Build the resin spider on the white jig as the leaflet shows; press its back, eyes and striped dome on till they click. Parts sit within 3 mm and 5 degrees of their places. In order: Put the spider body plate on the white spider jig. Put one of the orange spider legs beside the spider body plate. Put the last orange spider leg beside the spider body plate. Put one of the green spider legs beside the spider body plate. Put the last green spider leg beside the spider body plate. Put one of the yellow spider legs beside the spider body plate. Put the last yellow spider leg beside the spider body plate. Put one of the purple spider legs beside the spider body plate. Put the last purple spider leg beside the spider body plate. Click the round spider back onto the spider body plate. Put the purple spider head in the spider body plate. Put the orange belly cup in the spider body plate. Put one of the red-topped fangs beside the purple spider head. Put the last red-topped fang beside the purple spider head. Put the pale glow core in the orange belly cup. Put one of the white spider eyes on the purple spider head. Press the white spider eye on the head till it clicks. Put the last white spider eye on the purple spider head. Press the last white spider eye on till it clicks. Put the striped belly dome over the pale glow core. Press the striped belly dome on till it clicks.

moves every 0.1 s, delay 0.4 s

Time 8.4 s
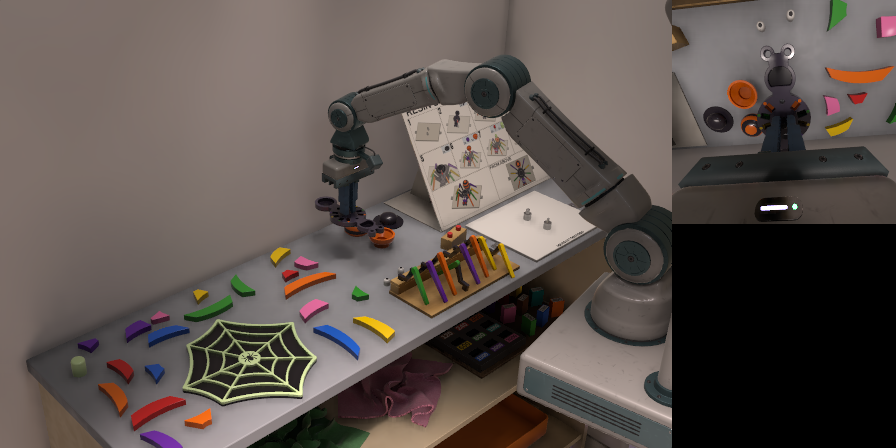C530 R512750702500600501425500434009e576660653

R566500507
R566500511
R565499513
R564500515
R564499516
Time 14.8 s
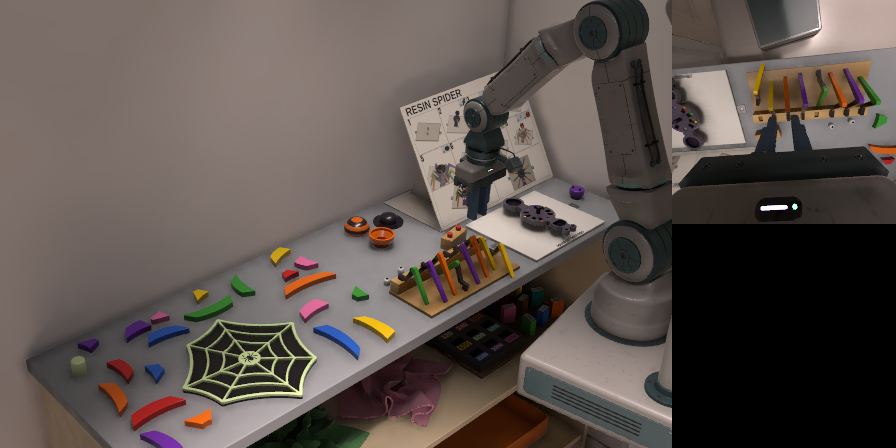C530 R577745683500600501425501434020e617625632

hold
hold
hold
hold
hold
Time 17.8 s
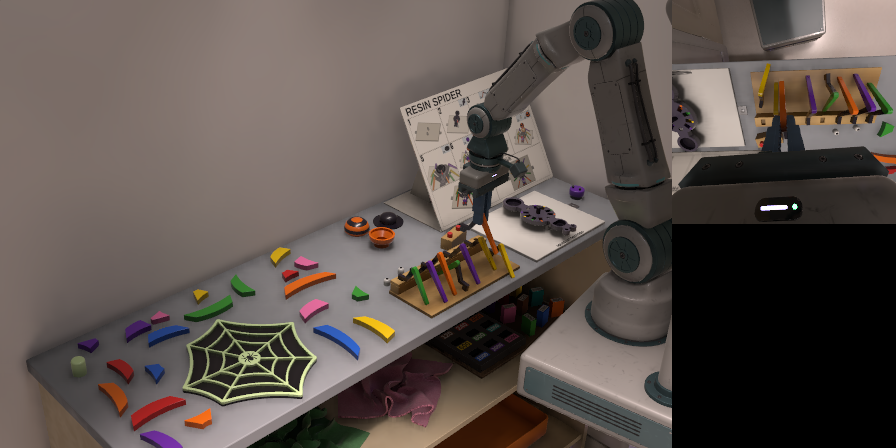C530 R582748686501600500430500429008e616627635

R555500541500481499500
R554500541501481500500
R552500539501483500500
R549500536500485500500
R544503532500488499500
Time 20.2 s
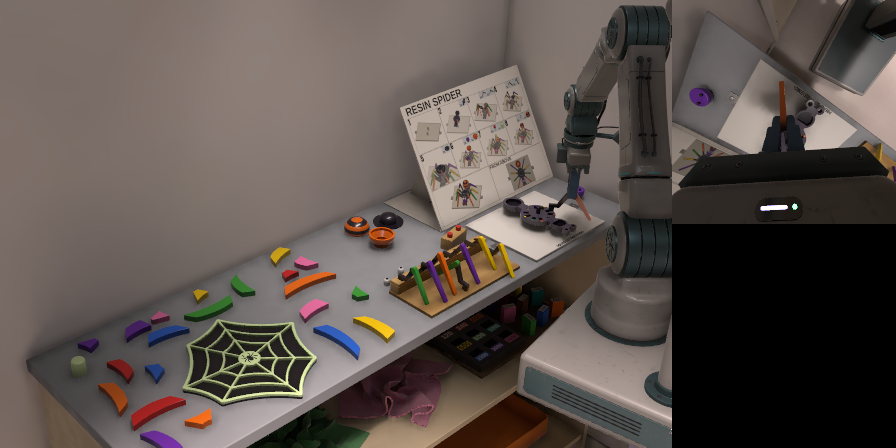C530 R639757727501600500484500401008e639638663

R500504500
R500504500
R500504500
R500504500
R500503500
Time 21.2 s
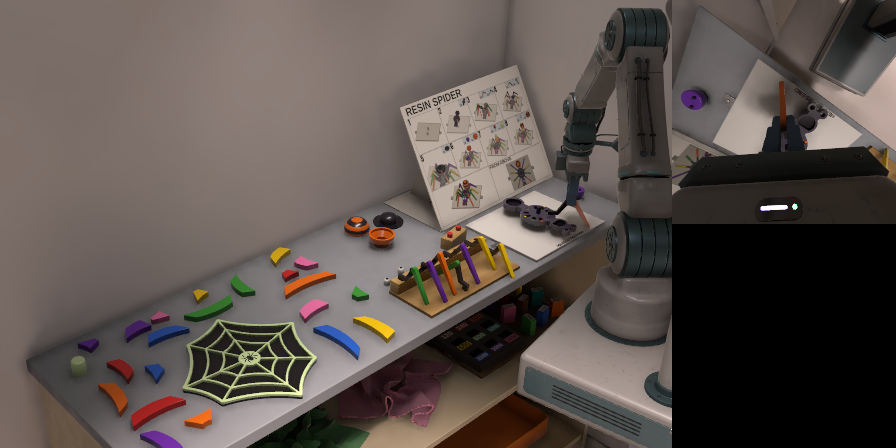C530 R639761727501600500484500401008e639640665

hold
hold
R500496500
R500488500
R496477497500501500500
R490468492500503500500
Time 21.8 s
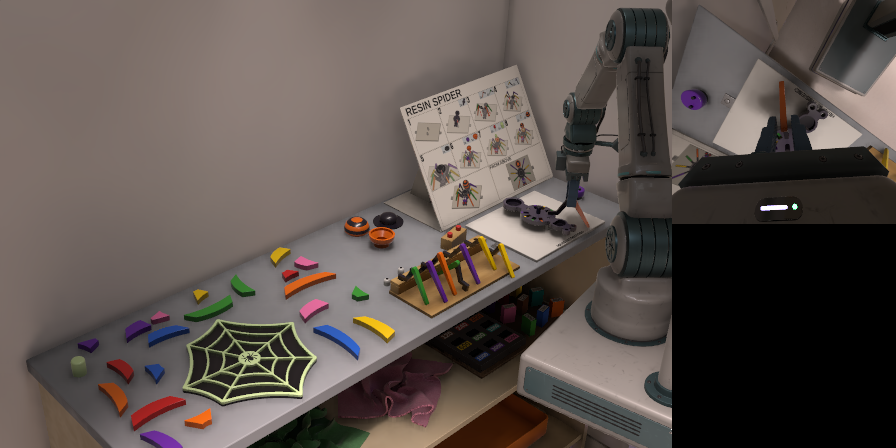C530 R639761727501600500484500401020e639640665

R477469482500505500500
R462479471500507500500
R452489463500509500500
R448494460500511500500
R449495459500513500500
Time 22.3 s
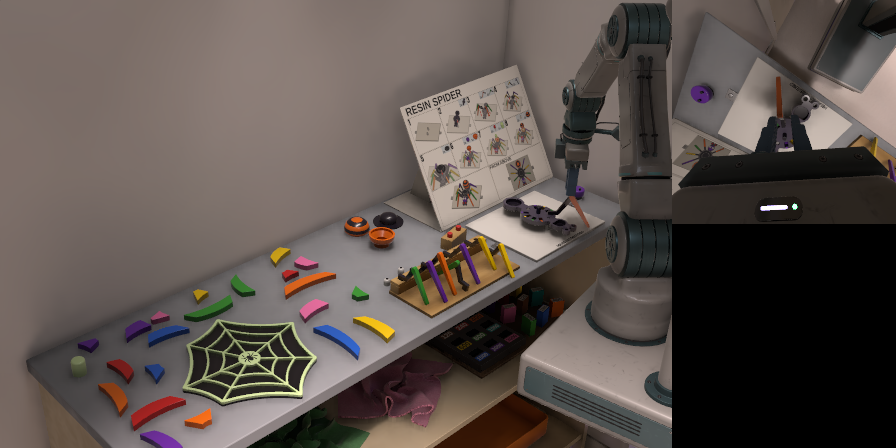C530 R637752726501600500482500402020e638637660

R449496459499514501500
R448496459499514501500
R448496460499515501500
R448495460500515500500
R449495460500515500500
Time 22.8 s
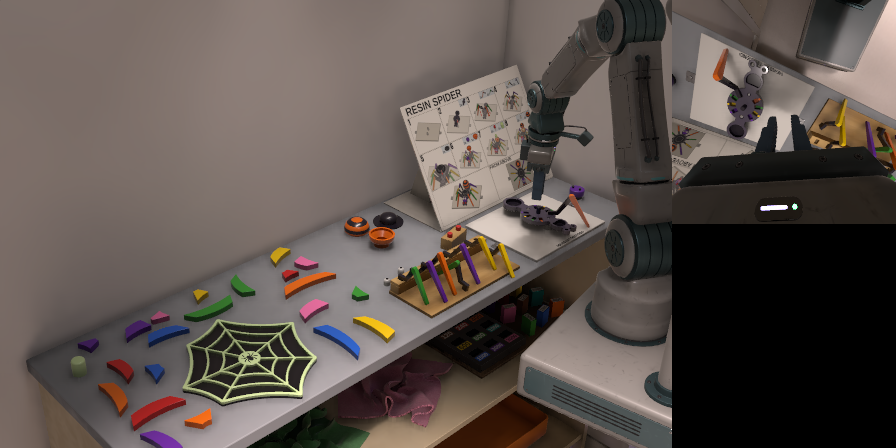C530 R613747707501600500464501407020e629629646

R448495460500514500500
R449496459499513501500
R451496461499512501500
R454496464500511501500
R459499468500509500500
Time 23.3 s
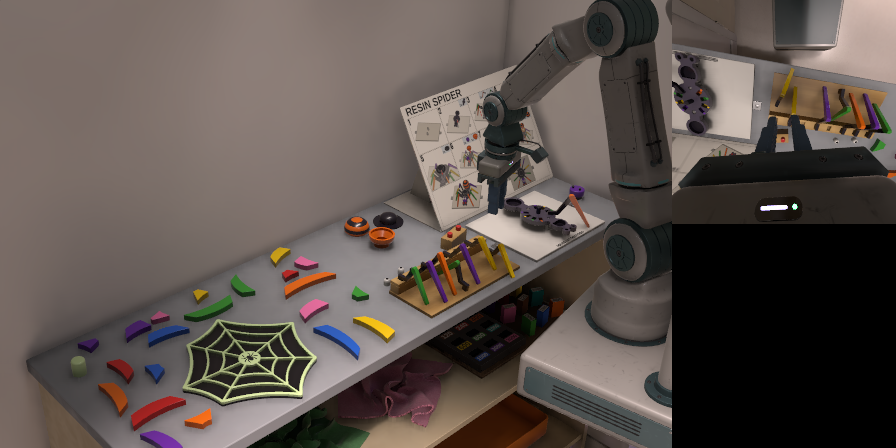C530 R586744687501600500442501419020e621625634

R465504473500507500500
R475510481499505501500
R486517489499503501500
R494519496
R498515499
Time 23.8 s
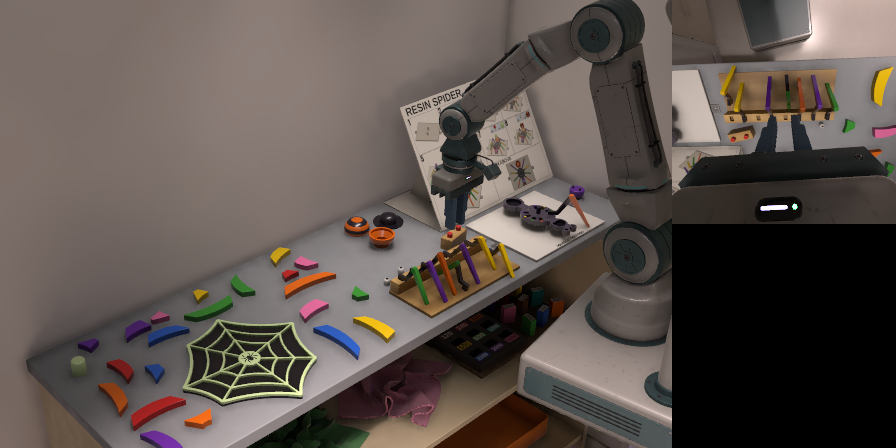C530 R563743669501600500427501431020e614625628

R500509500
R501504500
R500502500
hold
R500500500
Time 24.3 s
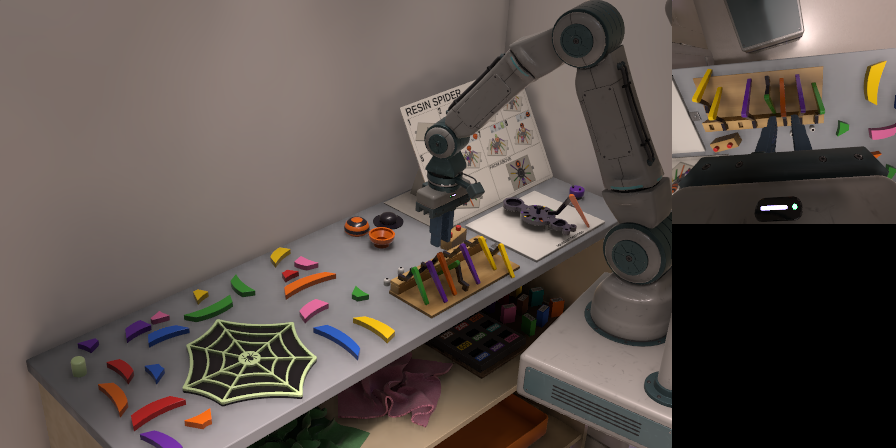C530 R557750666500600499425500434020e607628631

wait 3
R501507500501501500500
R501514500
R501520500
R500521501
R500518500
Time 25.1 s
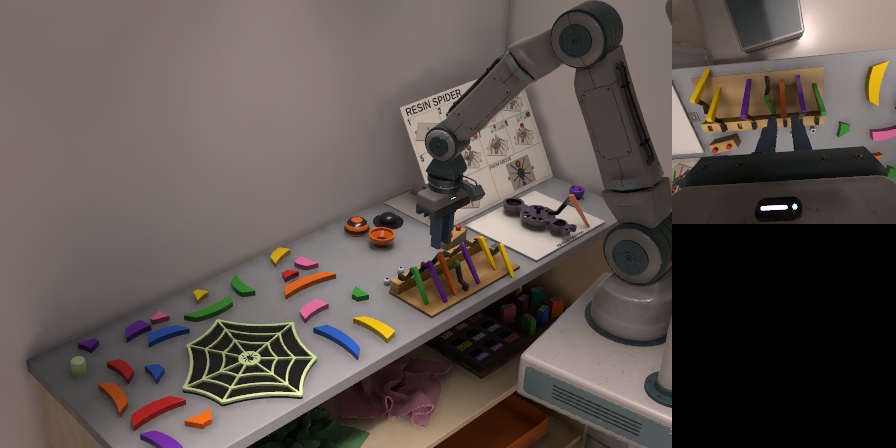C530 R557751666500600499425500434020e607628631

R500513500
hold
R500502500
hold
hold
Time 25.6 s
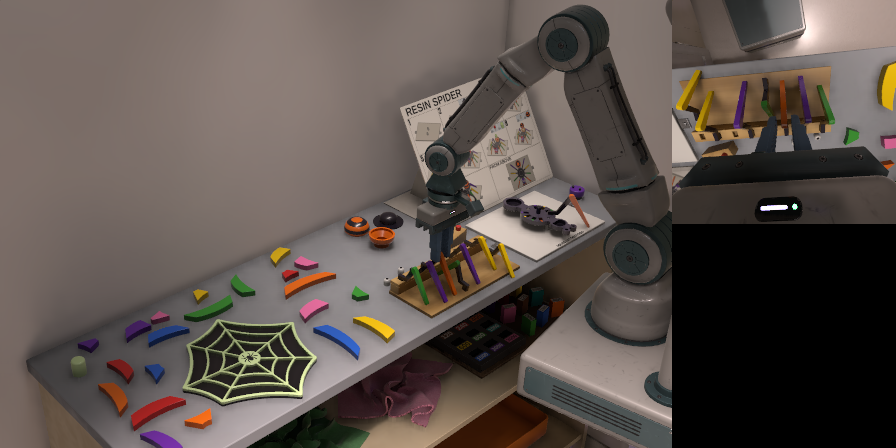C530 R558760666500600500424500435020e602631635

R500500500500500500480
hold
hold
hold
R500495500
R500487500
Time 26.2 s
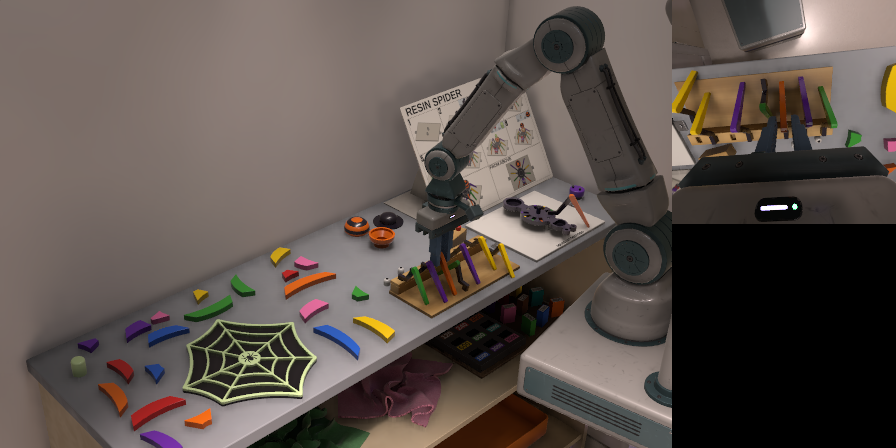C530 R558761666500600500424500435018e601632635

R501475501500501500500
R502462501500504500500
R511458508500507500500
R527463520500510500500
R542476532500512500500
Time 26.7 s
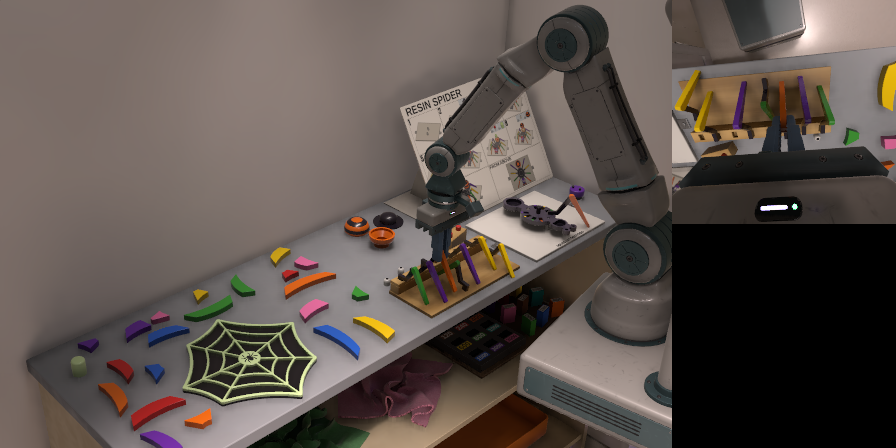C530 R558758666500600500424500435008e602631634

R550489538500514500500
R552498540500515499500
R553501540500516499500
R554500540500517499500
R554500540500517500500
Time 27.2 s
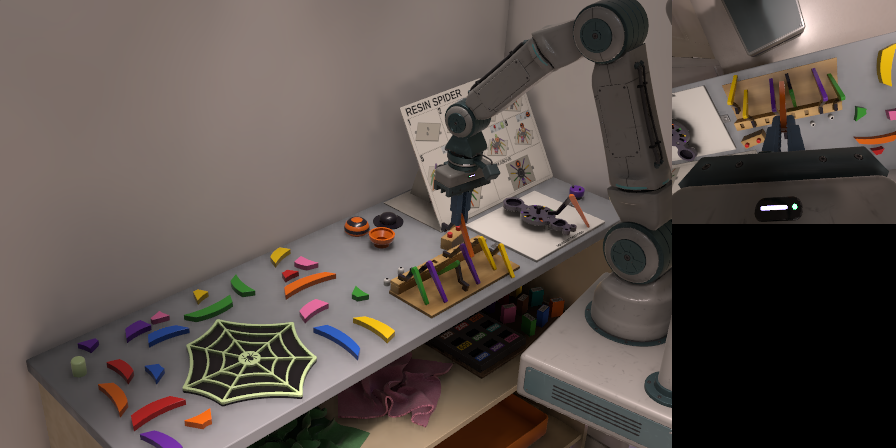C530 R570742674500600500415500447008e615625627

R553500540500516500500
R553500540501515500500
R551501538501514499500
R547504535500512500500
R538512529500510500500
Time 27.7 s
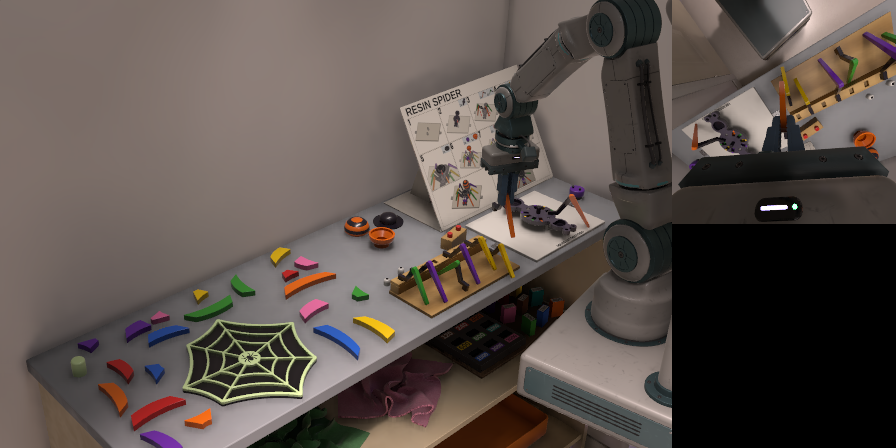C530 R597742694500600500404500474008e622624632

R527522520501508500500
R515528511501505499500
R506528504500503499500
R501523501
R499516499
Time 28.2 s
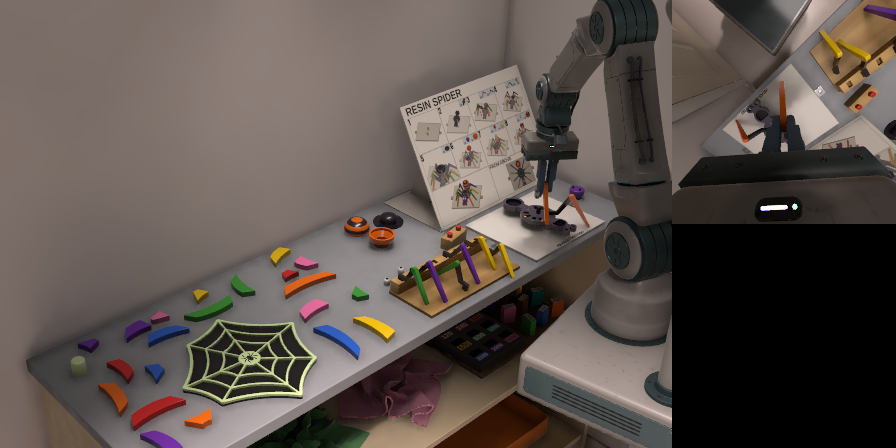C530 R620745711500600500400500495008e625628643

R500509500
R500504500
hold
hold
hold
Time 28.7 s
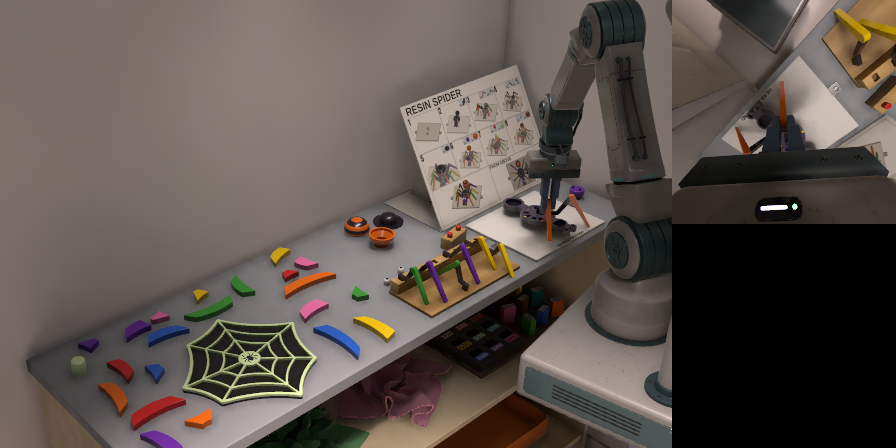C530 R622756712501600500400501499008e624633652

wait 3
R500501500
R500503500500500501500
R499505500
R500505500
R499505500
R500504500
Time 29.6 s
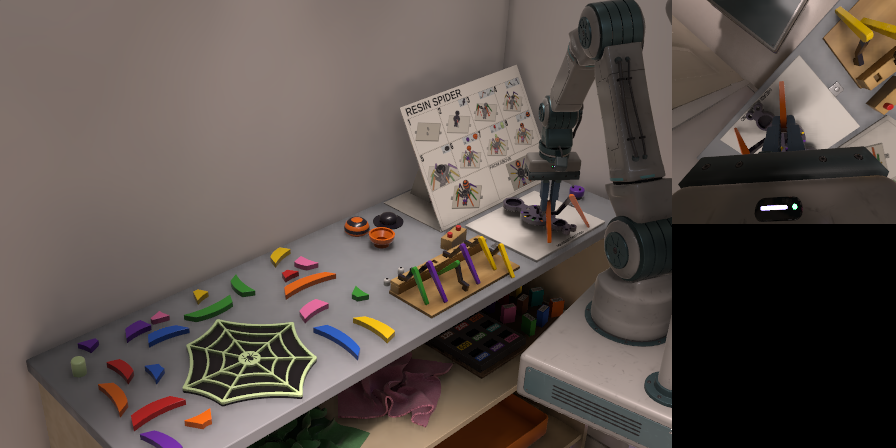C530 R622757712501600500400501498008e623633653

R500504500
R500504500
R500505499
R499505500
R500503500
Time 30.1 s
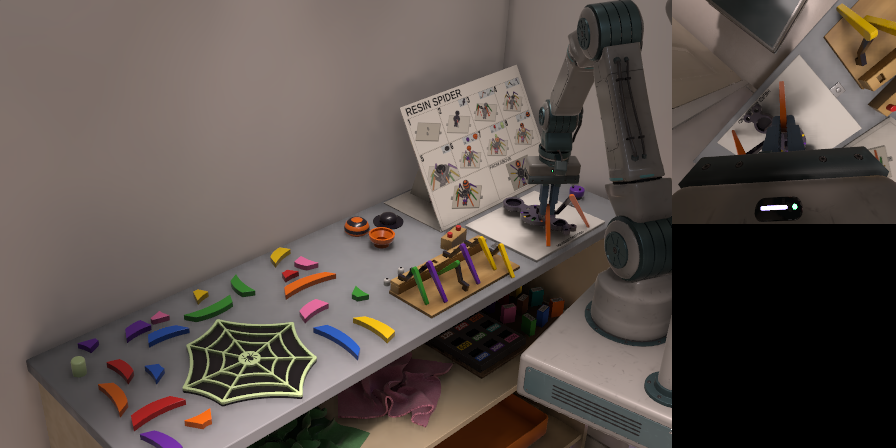C530 R622759712500600500400500499008e623634654

hold
hold
hold
R500500500500500500512
hold
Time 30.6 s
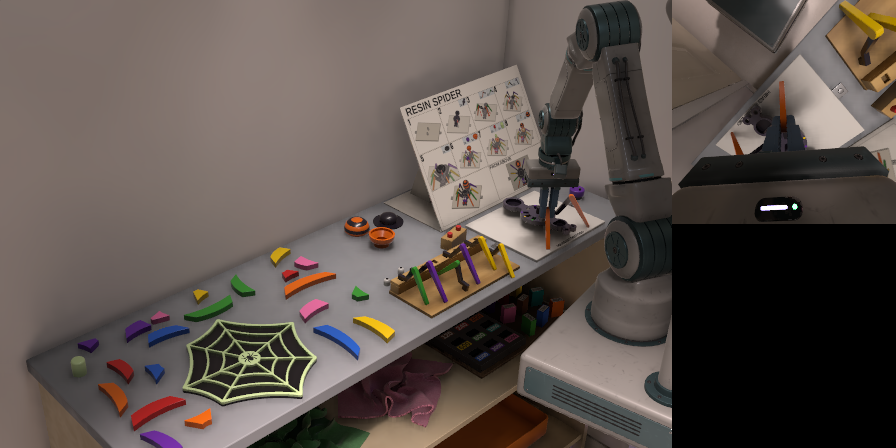C530 R622761712500600500400500499008e623635656

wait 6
R500496499
R500488499
R496478497501499501500
R491469493501497501500
R479471482501493502500
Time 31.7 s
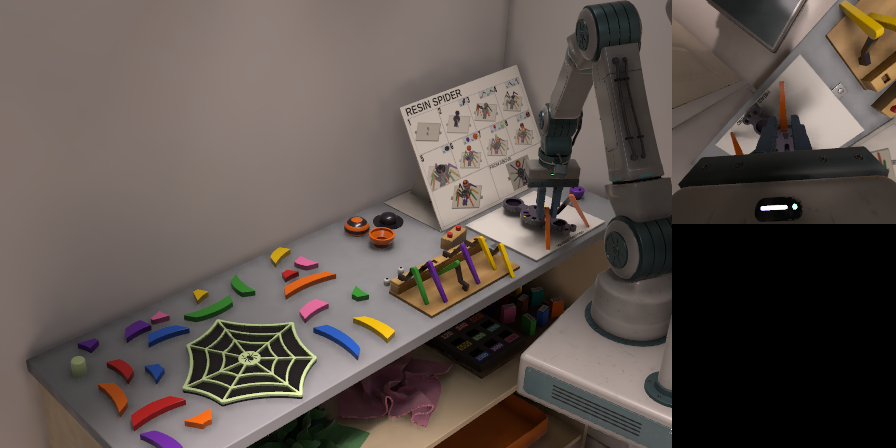C530 R622761712500600500400500499020e623635656

R465480471503488502500
R455491462504484503500
R451496459504482503500
R451498459505480503500
R451498459506479503500
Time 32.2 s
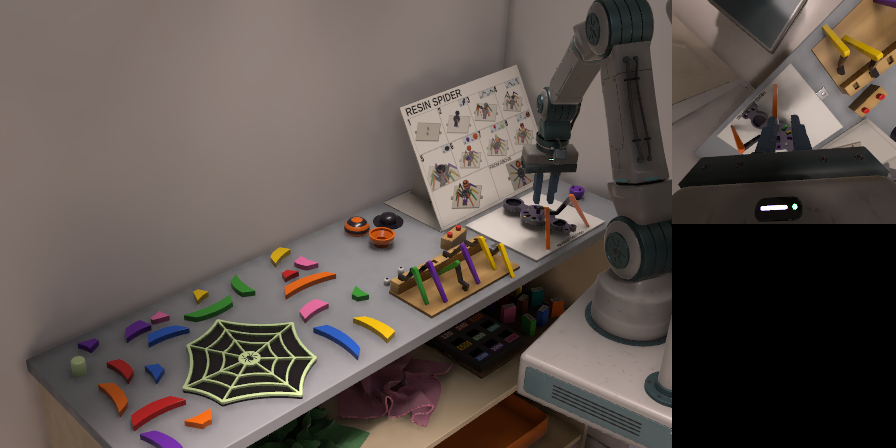C530 R617750708498600502400498492020e625629646

R451498459506479503500
R452498460506479503500
R454498462505481502500
R457498464505484502500
R462501467504487501500
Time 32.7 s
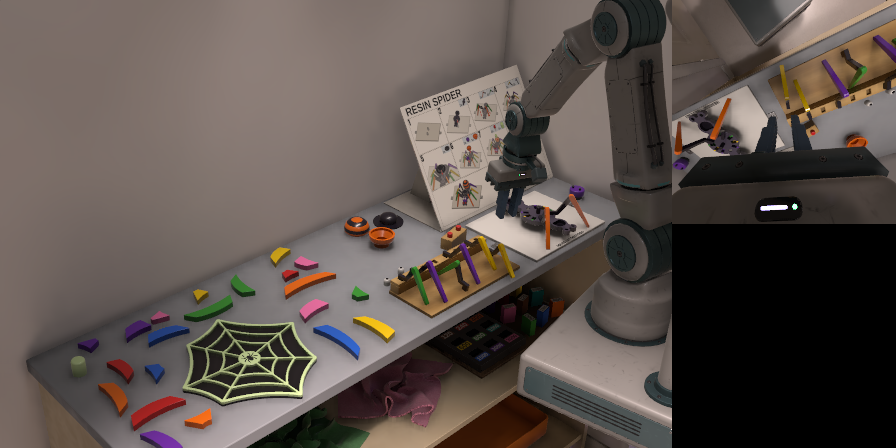C530 R592748688491599510409496459020e623624631

R468506472503490501500
R477512481502492501500
R488518490502495501500
R495519496
R499515499
